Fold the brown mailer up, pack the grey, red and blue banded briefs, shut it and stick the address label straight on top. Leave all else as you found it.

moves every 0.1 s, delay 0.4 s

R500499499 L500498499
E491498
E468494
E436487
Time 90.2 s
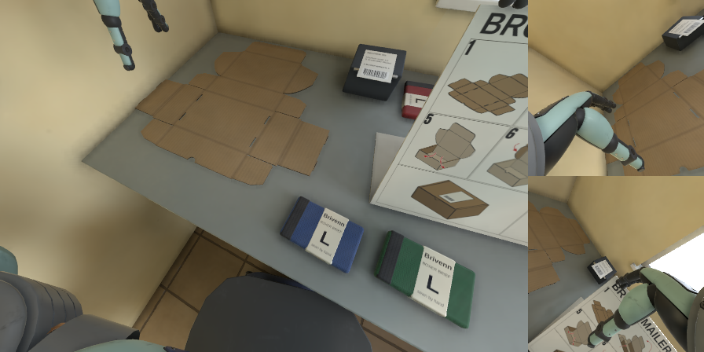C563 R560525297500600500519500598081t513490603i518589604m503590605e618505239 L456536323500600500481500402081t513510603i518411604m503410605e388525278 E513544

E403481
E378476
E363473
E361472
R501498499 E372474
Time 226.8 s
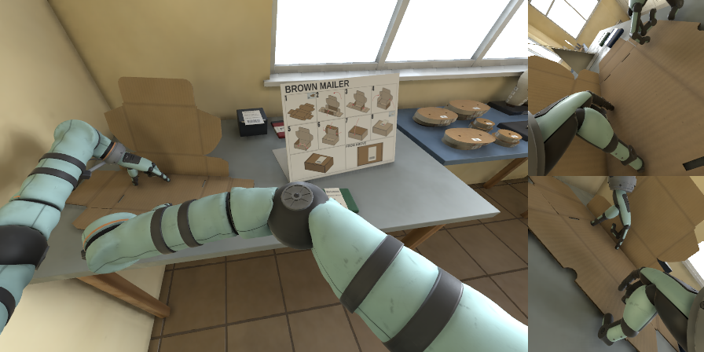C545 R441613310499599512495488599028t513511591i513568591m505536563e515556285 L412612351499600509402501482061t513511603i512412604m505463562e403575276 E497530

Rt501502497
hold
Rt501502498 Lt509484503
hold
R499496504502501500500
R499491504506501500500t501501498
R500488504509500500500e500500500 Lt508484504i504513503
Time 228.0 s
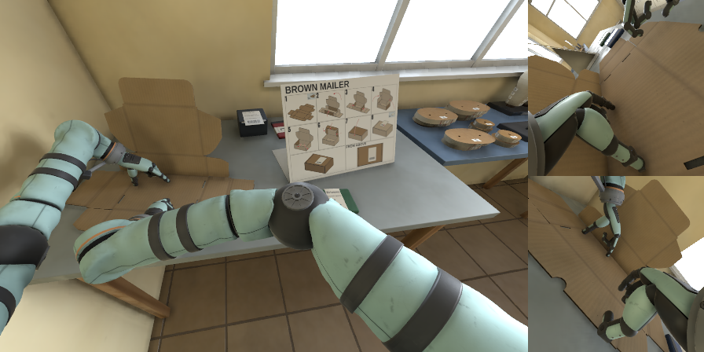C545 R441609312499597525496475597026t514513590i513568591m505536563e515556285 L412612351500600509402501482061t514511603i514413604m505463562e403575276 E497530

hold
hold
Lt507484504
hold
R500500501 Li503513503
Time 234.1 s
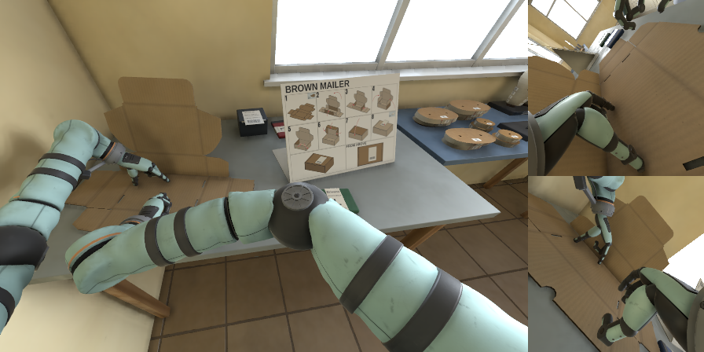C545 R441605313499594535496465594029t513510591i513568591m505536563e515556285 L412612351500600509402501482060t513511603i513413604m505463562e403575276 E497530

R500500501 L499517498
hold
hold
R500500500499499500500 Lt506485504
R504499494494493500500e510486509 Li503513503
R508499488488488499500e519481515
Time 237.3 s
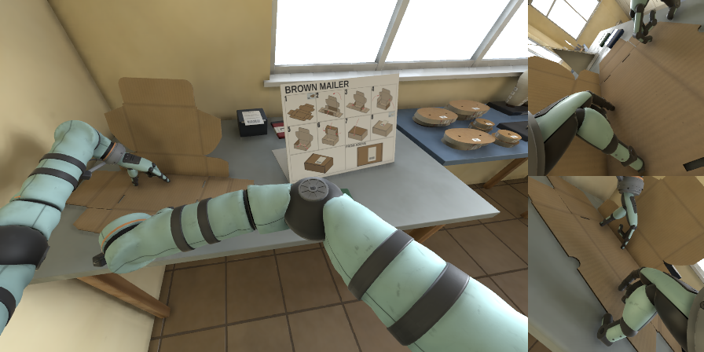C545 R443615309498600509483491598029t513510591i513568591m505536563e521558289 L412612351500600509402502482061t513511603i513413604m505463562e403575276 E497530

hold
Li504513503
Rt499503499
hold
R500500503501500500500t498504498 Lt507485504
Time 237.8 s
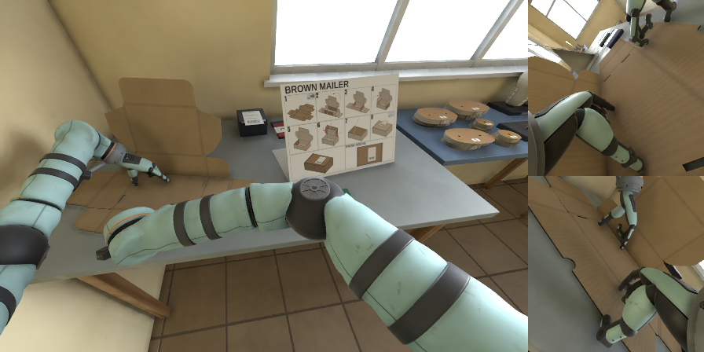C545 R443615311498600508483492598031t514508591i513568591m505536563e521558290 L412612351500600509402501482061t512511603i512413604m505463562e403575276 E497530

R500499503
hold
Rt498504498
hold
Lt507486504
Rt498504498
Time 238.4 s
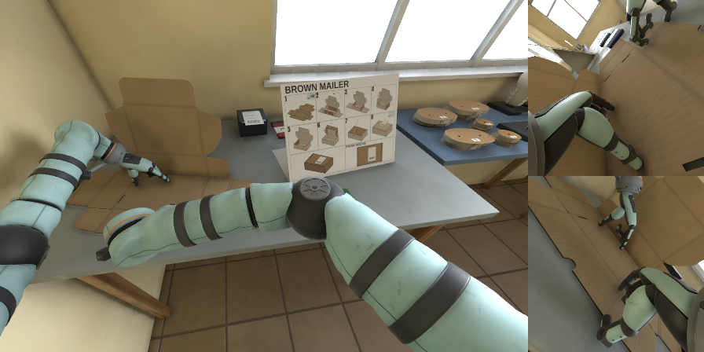C545 R444615311498600509482491598031t513509591i513568591m505536563e522558290 L412612351500600509402502482060t512511603i513413604m505463562e403575276 E497530

R500499504501500500500 Lt507487503
R500497504502500500500
R500496504503500500500
hold
Rt499504497
Li505513503
hold
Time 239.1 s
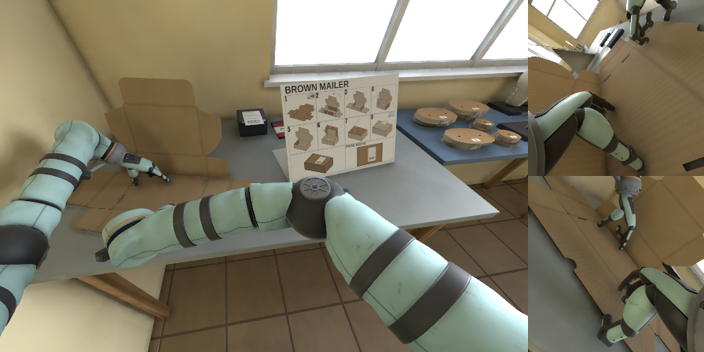C545 R443614311498599510482489598030t513510591i513568591m505536563e521557290 L412612351500600509402501482061t513511603i513413604m505463562e403575276 E497530

Lt507486504
R500499505501500500500
R500497505502500500500 Lt507485504
R500496505503500500500
R500496505503501500500
R499497505
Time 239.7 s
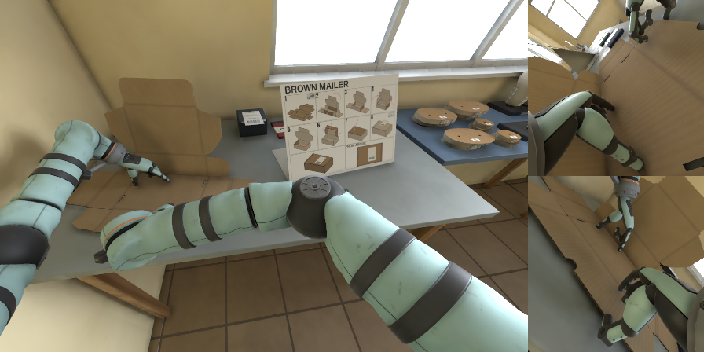C545 R443613311498599512482488598029t513510591i513568591m505536563e521557290 L412612351500600509402502482061t513511603i513413604m505463562e403575276 E497530

R499498505501500500500
Lt507486503
Lt507487503
Rt500503497
hold
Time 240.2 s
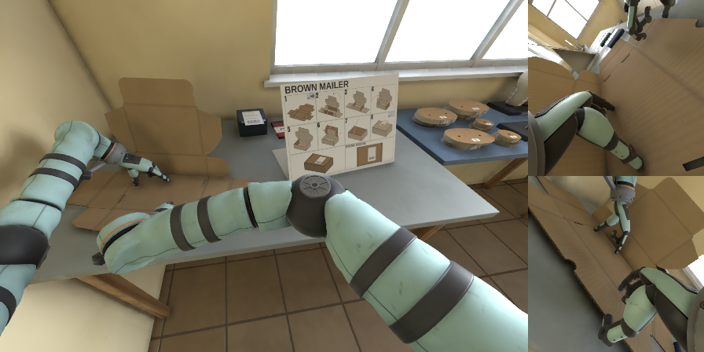C545 R443612311497599516483484597029t512510591i513568591m505536563e521556290 L412612351500600509402502481060t513511603i513413604m505463562e403575276 E497530

R500498505502500500500
R500496505503500500500t500503497
R500495505503500501500 Lt507486504
R499495505504501501500
Lt507485504
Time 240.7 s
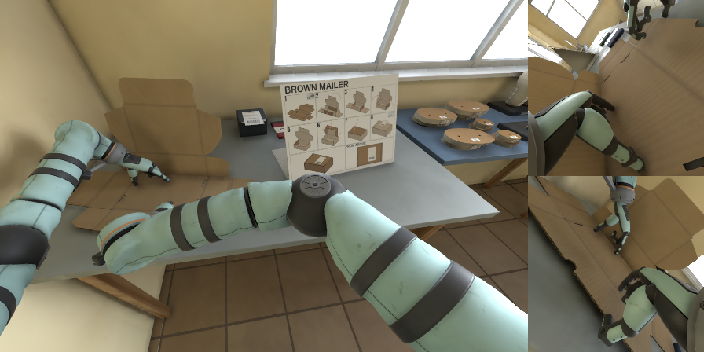C545 R443612311497599516482484597029t512510591i513568591m505536563e521556290 L412612351500600509402501481061t513511603i513413604m505463562e403575276 E497530

R500499505 Li506513503
Rt500497501 Li505513503
Rt500496501
Rt500496501 Lt506486503
Lt505487503
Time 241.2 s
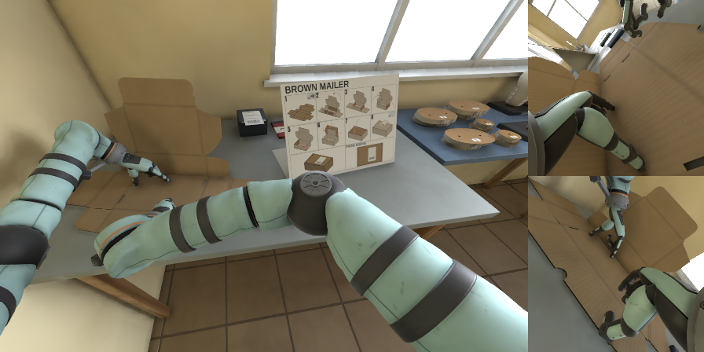C545 R443610312496598521483478596025t513514589i513568591m505536563e521555290 L412612351500600509402502482060t514511603i513413604m505463562e403575276 E497530

hold
R500500501500499500500
R509498502498489499500
R520496503496477498500
R526496504495471498500e552491522 Li504513503
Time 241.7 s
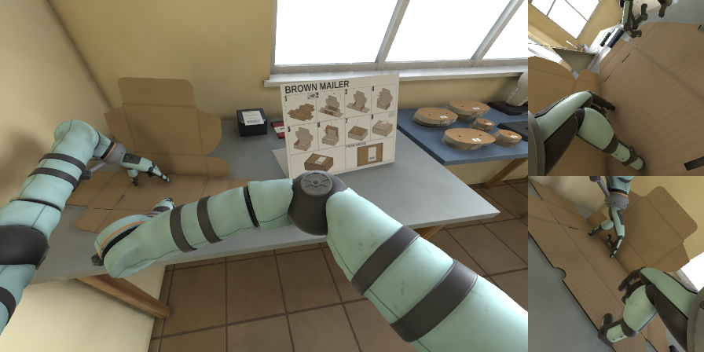C545 R444609312496598522483478596029t513511591i513568591m505536563e521555290 L412612351500600509402502481061t514511603i513413605m505463562e403575276 E497530

R527497505495469498500 Lt504486504
R526499505495469497500
R526501505496469497500
R525504505496469497500 Lt504485504
R524506505496470497500
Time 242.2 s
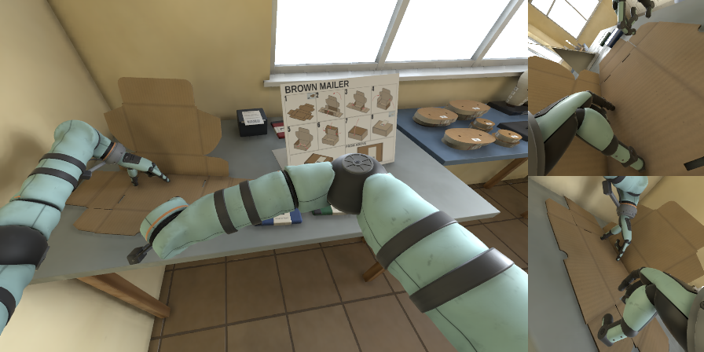C545 R452608313492599515451483586029t513510591i513568591m505536563e536552297 L412612351500600509402502481061t513511603i513413605m505463562e403575276 E497530

R515508504497480499500
R504510503499492500500 Lt504486504
R499511502
R498511501 Lt504487503
R498508500
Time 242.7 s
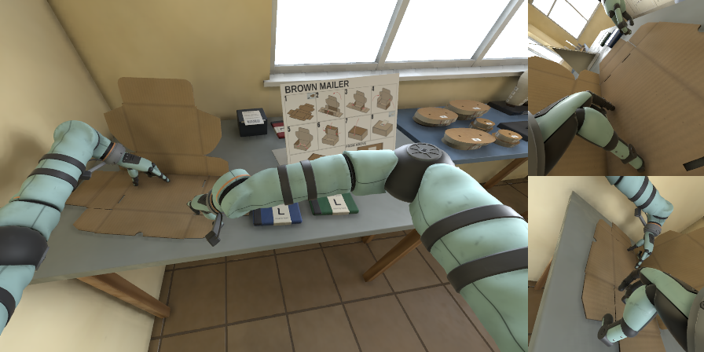C545 R466610315493600505412491547029t513510591i513568591m505536563e560551301 L412612351500600509402502481060t513511603i513413604m505463562e402575276 E497530

R498503501
R498501501
hold
hold
hold
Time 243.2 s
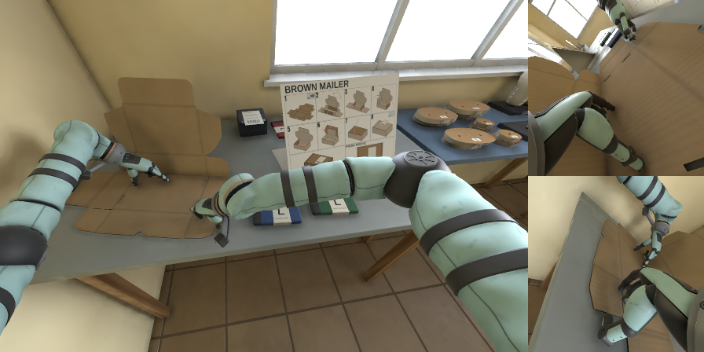C545 R466615315492600504411491544029t513510591i513568591m505536563e561554301 L412612351500600509402502481061t513511603i513414605m505463562e402575276 E497530

R496500501
R494500502 Lt504486504
R493500502 Lt504485504
R493500501499500500500
hold
R496501501
Rt502503499e497498500
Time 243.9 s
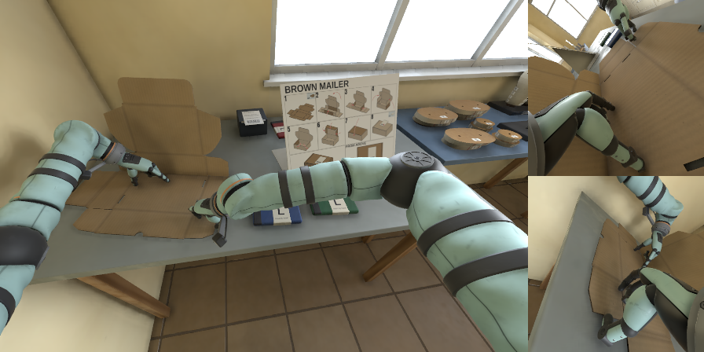C545 R465615316492600504411491544030t513510591i513568591m505536563e560554301 L412612351500600509402502481061t513511603i513414605m505463562e402575276 E497530

Rt502504499
Lt504486503
Rt502505499
R496500501t502505498
R496498501501500501500
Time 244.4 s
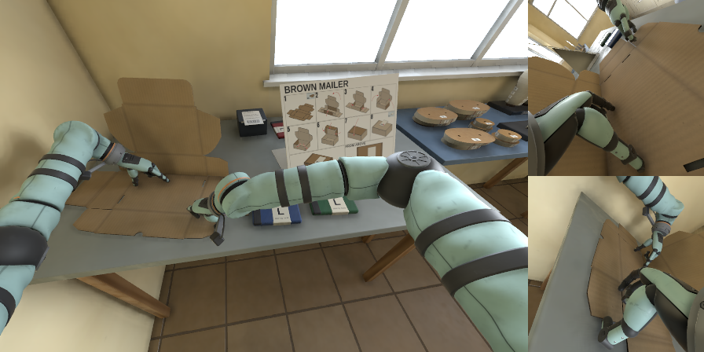C545 R464615316493600503411492544032t512508591i513568591m505536563e558554301 L412612351500600509402502481060t513511603i513414605m505463562e402575276 E497530

R496496501501500502500t502505498
R496494501501501503500 Lt504485504
R496495501501501503500t501506497 Lt504484504
hold
hold
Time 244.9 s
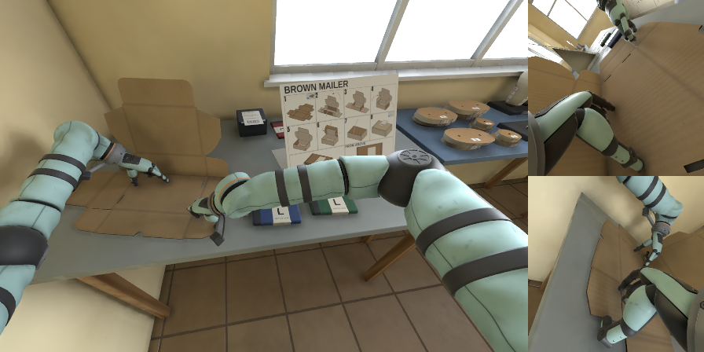C545 R464614316492600504410491544031t513508592i513568591m505536563e559554301 L412612351500600509402502481061t512512603i513414605m505463562e402575276 E497530

hold
R495496502501500502500t500505497
R494491502503500505500 L499518498t505483504
R494491502503501506500
R494493502502501505500t499505497
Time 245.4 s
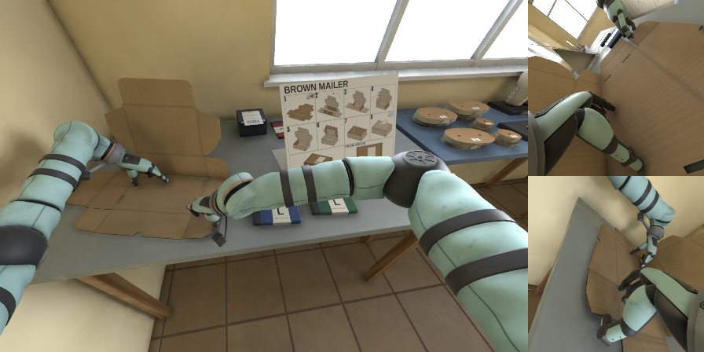C545 R464613316488599505411487544030t514510591i513568591m505536563e561554301 L412612351500600509402502481061t512512603i513414605m505463562e402575276 E497530

R494494502502500504500t499505497
R494495502502500503500t499504497
R495498502501500502500
Lt506482504
R497502501t500497500
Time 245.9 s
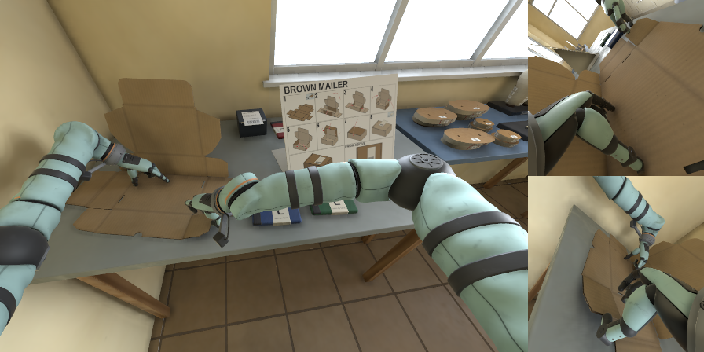C545 R463608316481598509412479543029t514511591i513568591m505536563e563555302 L411612351500600509402502481061t512512603i513414605m505463562e402575276 E497530

Rt500495502
R499500500500503500500
R498500497498513499500t500497501 L499517497
R496501493497523497500
R495501491497527496500e476503500 Li503512503
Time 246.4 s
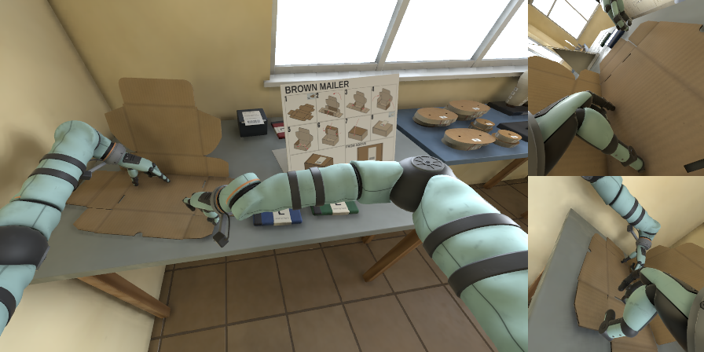C545 R462607316478597511413475543024t513515589i513568591m505536563e565557301 L412612351500600509402502481060t513511603i513414605m505463562e403575276 E497530

R496500491496529496500e471499500 Lt505482504
R496501492496529497500e468499498
R496503493497529497500e466499496 L499517498
R496504495497529497500e465498494
R496506496497529497500e465499493 Lt505483504
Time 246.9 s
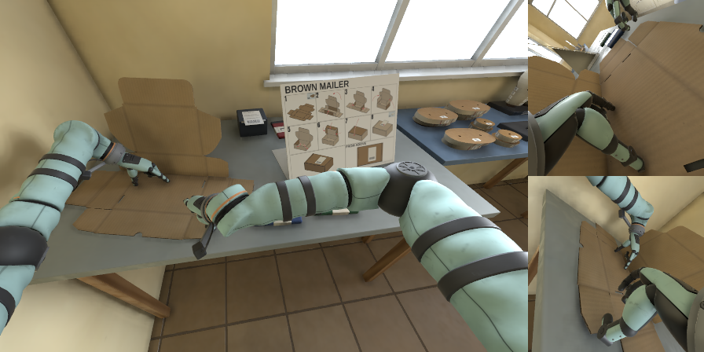C545 R462607313484598513428480567029t513510591i513568591m505536563e559559301 L412612351500600509402502481060t513511603i513414605m505463562e402575276 E497530

R496508497496529498500e466499491
R496508498497527498500 Lt505484504
R497508500498517499500
R499509501
R500509502
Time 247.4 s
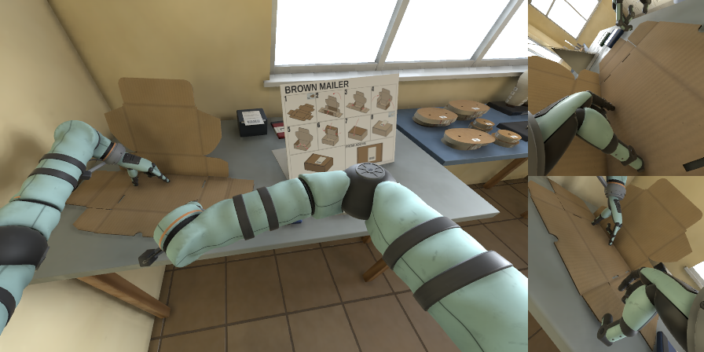C545 R461609309496599511473488596029t513510591i513568591m505536563e541559298 L412612351500600509402501482060t513511603i513413605m505463562e403575276 E497530

R500508502 Lt505485503
R500506502 Lt505486503i503512502
hold
Ri500501500
Li503513503
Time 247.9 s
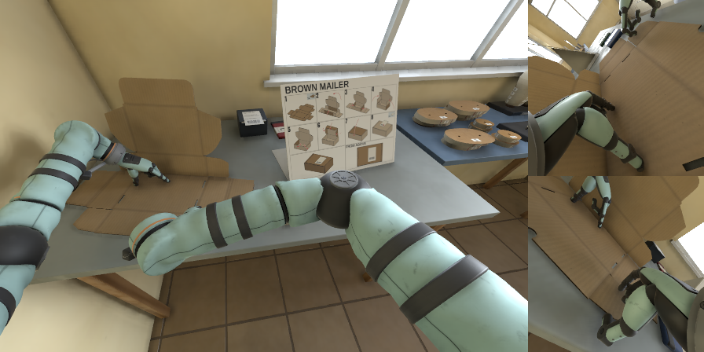C545 R460614309499600509499491600029t513510591i513568591m505536563e533560295 L412612351500600509402502482060t513510603i513413605m505463562e403575276 E497530

hold
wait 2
R499501504500500499500 Lt506485504
R499501507
R499501508500499499500 Lt506486503
R500501508
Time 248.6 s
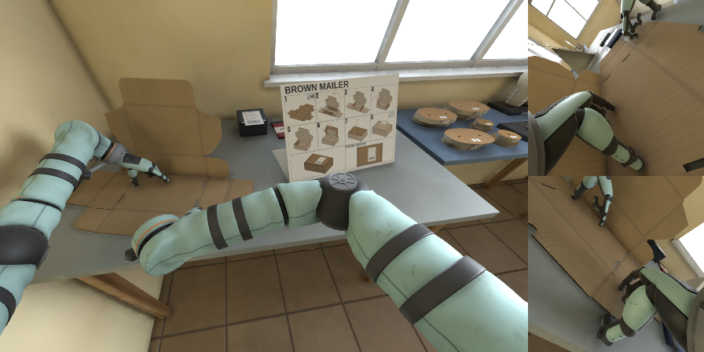C545 R460615309499600508499492600030t513510591i513569591m505536563e533561295 L412612351500600509402501482060t513511603i513413604m505463562e403575276 E497530

R500501506
R500501505t499501499
Rt499502499
Lt506486503
Rt499503499 Lt506487503i504513503
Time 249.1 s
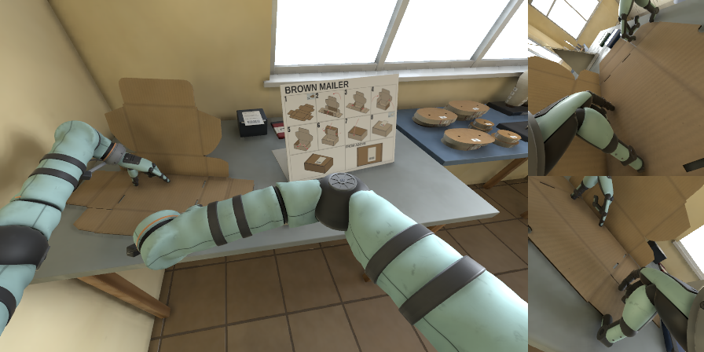C545 R460615311500600508498492600031t513509591i513569591m505536563e533561295 L412612351500600509402502482060t512511603i513414604m505463562e403575276 E497530

hold
R500501501t499504499
R499500495 Lt506488503
R501499493501493500500
R505498495502480500500t500501500 Lt506488503
R508497498502472500500t501499500
R508497500502470501500
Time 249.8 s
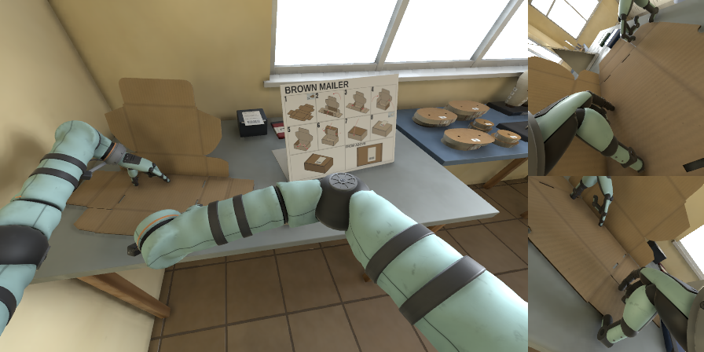C545 R460615311500600508498492600030t513510591i513569591m505536563e533561295 L412612351500600509402501482061t513511603i513414604m505463562e403575276 E497530

R507498502501469501500
R507498503501469501500t500499500
R505499505501469501500e534495504
R503501508500469500500
R502501510499469499500 Lt505488503
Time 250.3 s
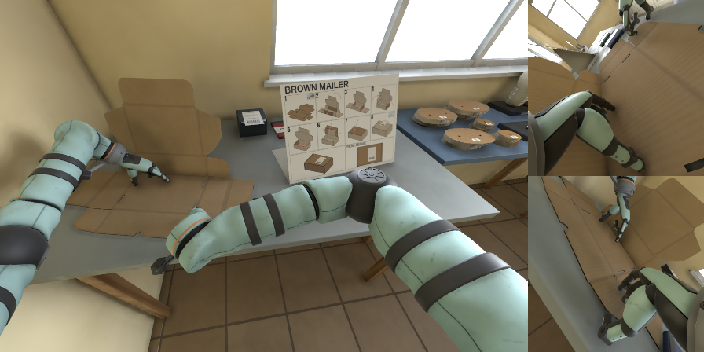C545 R463614309495599511457487589029t513511590i513569591m505536563e545561299 L412612351500600509402502482061t513512603i513414605m505463562e403575276 E497530

R501501511498468500500
R500500510499476501500
R500499506500489501500
hold
R499500502
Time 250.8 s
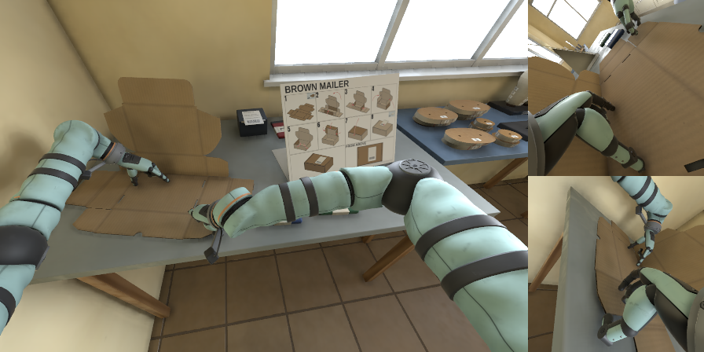C545 R465614312490599508414487550029t513511591i513569591m505536563e561558301 L412612351500600509402502482061t513512603i513414605m505463562e402575276 E497530

hold
hold
Lt505489503
hold
R498501501499500500500
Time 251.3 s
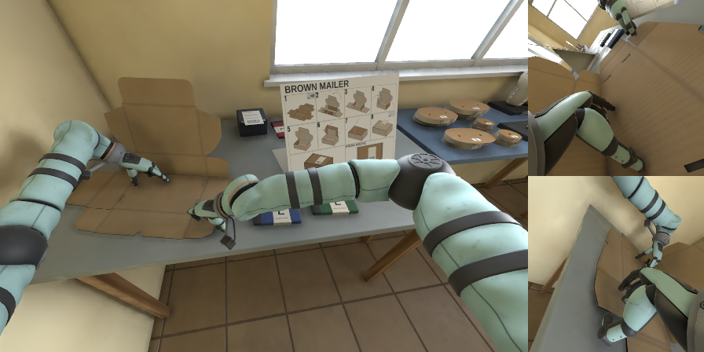C545 R466614314488599506407487535029t513511591i513569591m505536563e564555301 L412612351500600509402502482061t513512603i513414605m505463562e402575276 E497530

R497504501499500501500
R498504501499500501500
Lt504489502
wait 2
Lt504490502
hold
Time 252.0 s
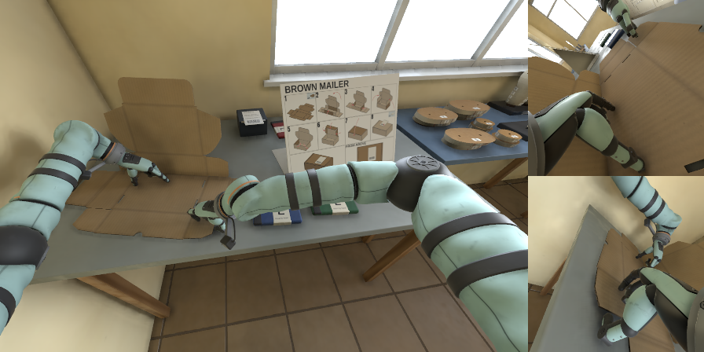C545 R465615314487599505408486535029t513511591i513569591m505536563e564556301 L412612351500600509402502482061t513512603i513414605m505463562e402575276 E497530

R498501501
R496501501
R495500500
R495501500
R495501501t500499500 Lt504491502
R495501501
R495501501
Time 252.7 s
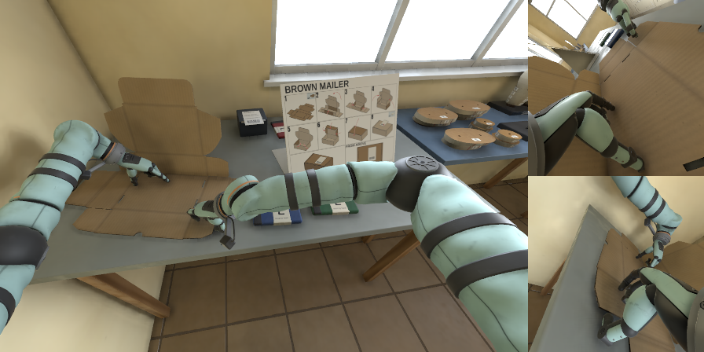C545 R464615314487599505408486535029t513511591i513569591m505536563e563556301 L412612351500600509402501482060t513511603i513413604m505463562e402575276 E497530

hold
Rt502502500
hold
hold
Rt502503499
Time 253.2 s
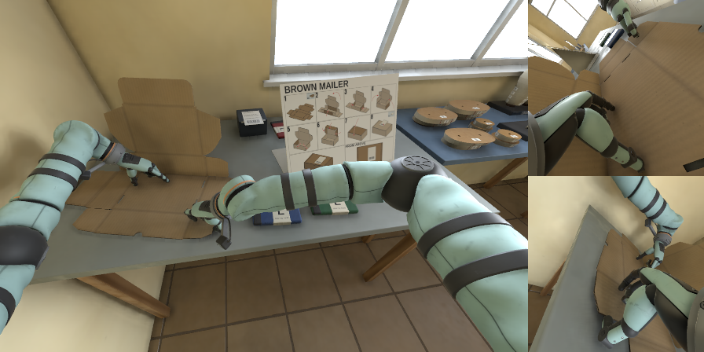C545 R463615314487599504408486535031t512509591i513569591m505536563e561556301 L412612351500600509402502482061t513511603i513414605m505463562e402575276 E497530

R496501501500500500500
R496499501 Lt504491502
R496497501501500501500t502503499
R496493501501500503500
R497491501501500504500t502504499
R497494501
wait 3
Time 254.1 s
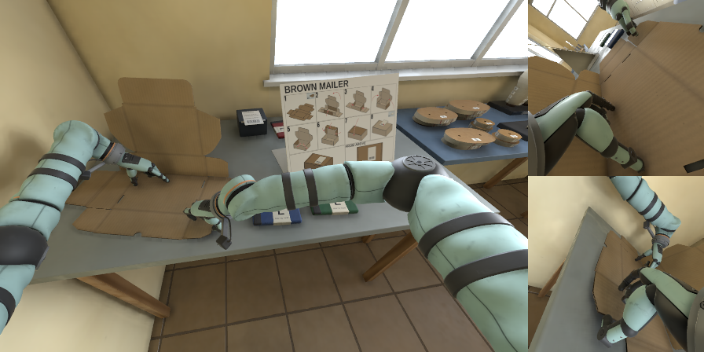C545 R463613313485599506408484535031t513509591i513569591m505536563e562556301 L412612351500600509402502482061t512512603i513414605m505463562e402575276 E497530

Rt499499500
hold
R498498501501500501500
R498495501501500503500t499499500
R499494501501501503500t499499500
R499493502502501503500t499498500
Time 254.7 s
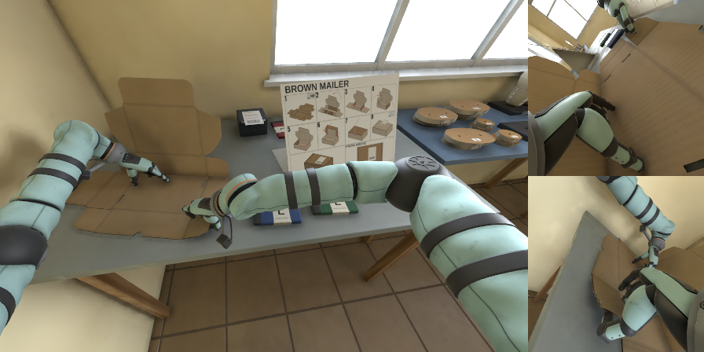C545 R463611313483598506408481535028t514512590i513569591m505536563e563557301 L412612351500600509402502482061t513511603i513414605m505463562e402575276 E497530

R498492501502500505500
R497491501502500506500t499499500 Lt504492501
R497493501502500504500
R498497501 Li502512502
Lt505492502
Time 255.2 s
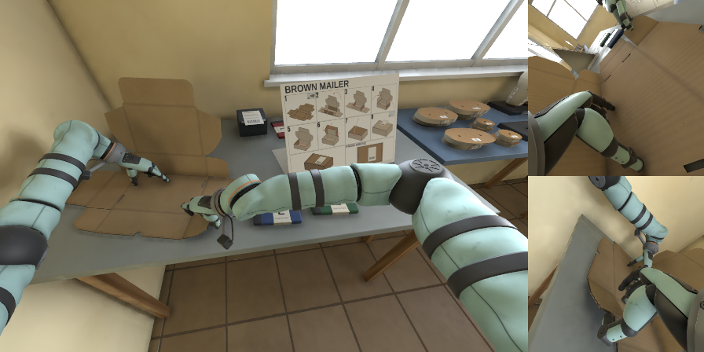C545 R462608314477597509410475535030t513510591i513569591m505536563e565558301 L412612351500600509402502482061t513511603i513414605m505463562e402575276 E497530

Lt504493501
hold
Rt501501500 Lt505493501i503512503
Lt505494501
R498501501
hold
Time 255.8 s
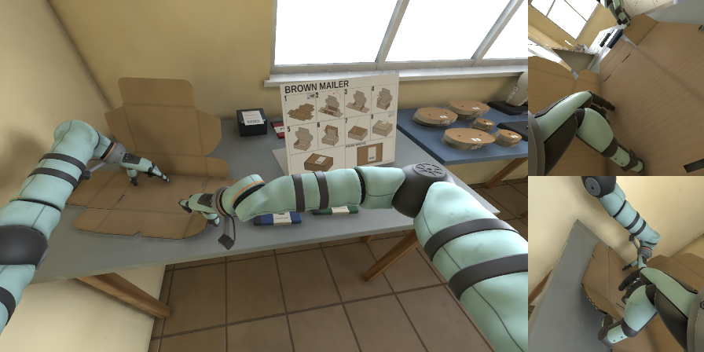C545 R461606314472595512411470534031t512510591i513569591m505536563e567560301 L412612351500600509402502482061t512512602i513414604m505463562e402575276 E497530

Lt504495501
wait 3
R497498501500500502500
R496495501500500504500
R496494500501500504500
R496494500501499504500
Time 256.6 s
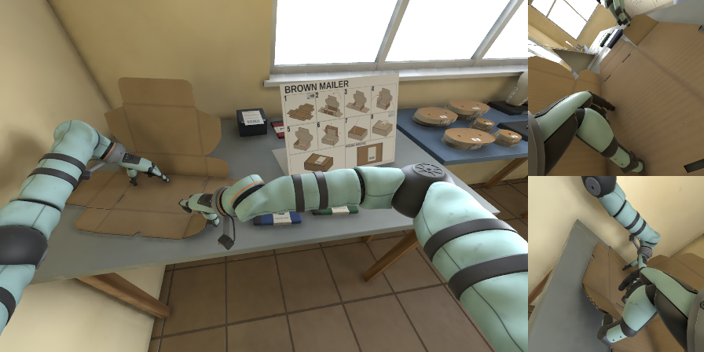C545 R461606314472595511411470534030t513510591i513569591m505536563e567560301 L412612351500600509402502482061t513512602i513414605m505463562e402575276 E497530

R495493501501499504500
R494492501502500505500
R495494501t501501499e500503500
Re500499501
hold
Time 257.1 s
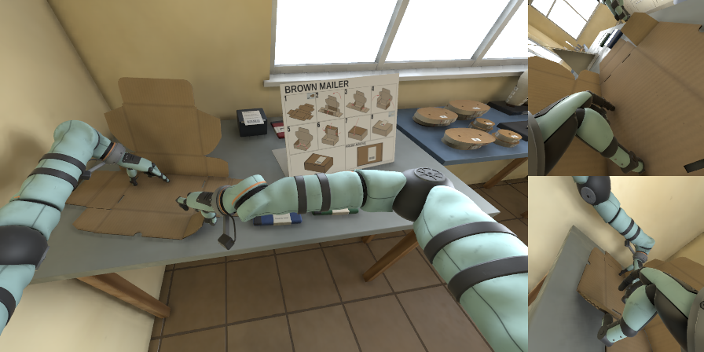C545 R460603314465593512413463533030t513510591i513569591m505536563e568562300 L412612351500600509402502482061t513512602i513414605m505463562e402575276 E497530

hold
Rt500499500
hold
R496498501
R494495502
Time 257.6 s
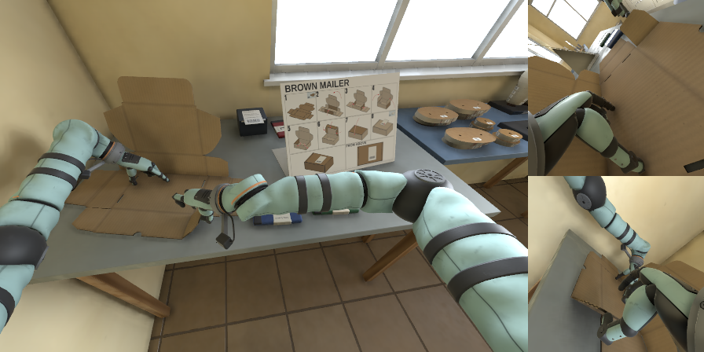C545 R459600313462591514414460532029t514511590i513569591m505536563e568563300 L412612351500600509402502482061t513512602i513414605m505463562e402575276 E497530

R493494502501500500500t499500500
R492496501
R494498501
hold
hold
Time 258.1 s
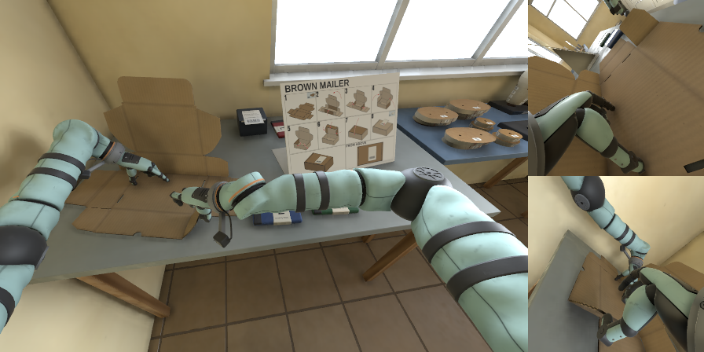C545 R457599314462591514414459532030t513510591i513569591m505536563e567562300 L412612351500600509402502482061t512512602i513414605m505463562e402575276 E497530

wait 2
R512505501498502497500
R524509499496505494500
R517509495494514492500e504497500
R504508492492523491500
R496506490493528491500
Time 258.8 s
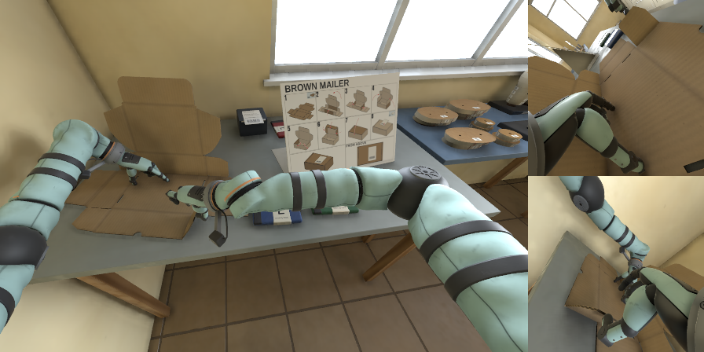C545 R456598314462591515415459532030t513510591i513569591m505536563e566561300 L412612351500600509402502482061t512512602i513414605m505463562e402575276 E497530

R493506490494530491500 Lt504494501
R491507492494531493500
R490508494495531494500e456497496
R489509497497531496500e455497493
R487510500499531498500e455501490
